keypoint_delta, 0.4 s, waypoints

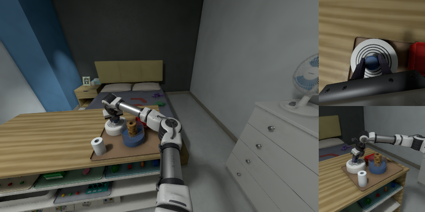R -316 465 607, -22 89 41, 88 0 47, 36. Camera 555, 0 50 86, 100 0 0

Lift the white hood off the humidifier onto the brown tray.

R501513500508501505490501495
